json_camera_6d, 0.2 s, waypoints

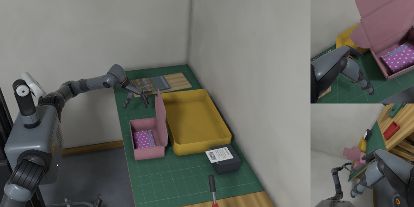R -271 360 1158, -21 -70 68, 93 8 37, 96, tips 17 -13 122, 29 106 123, 6 107 125, -18 107 121. L -108 13 1711, -3 91 42, -97 6 -21, 96, tips 17 14 121, 29 -107 123, 6 -108 124, -18 -108 121. Base. Camera 1912, 0 -80 -59
{"right": {"position": [-0.271, 0.360, 1.158], "rotation": [0.312, -0.710, -0.631, 0.926, 0.080, 0.368], "gripper": 0.096, "thumb": [0.017, -0.013, 0.122], "index": [0.029, 0.106, 0.123], "middle": [0.006, 0.107, 0.125], "ring": [-0.018, 0.107, 0.121]}, "left": {"position": [-0.108, 0.013, 1.711], "rotation": [0.222, 0.415, -0.883, -0.975, 0.065, -0.214], "gripper": 0.096, "thumb": [0.017, 0.014, 0.121], "index": [0.029, -0.107, 0.123], "middle": [0.006, -0.108, 0.124], "ring": [-0.018, -0.108, 0.121]}, "base": [0.000, 0.000, 0.000]}

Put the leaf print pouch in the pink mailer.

{"right": {"position": [-0.271, 0.360, 1.158], "rotation": [0.312, -0.709, -0.632, 0.927, 0.080, 0.367], "gripper": 0.096, "thumb": [0.017, -0.013, 0.122], "index": [0.029, 0.106, 0.124], "middle": [0.006, 0.107, 0.125], "ring": [-0.018, 0.107, 0.121]}, "left": {"position": [-0.118, -0.032, 1.790], "rotation": [0.222, 0.414, -0.883, -0.975, 0.076, -0.209], "gripper": 0.096, "thumb": [0.017, 0.019, 0.120], "index": [0.029, -0.107, 0.122], "middle": [0.006, -0.109, 0.124], "ring": [-0.018, -0.110, 0.120]}, "base": [-0.001, 0.000, 0.000]}
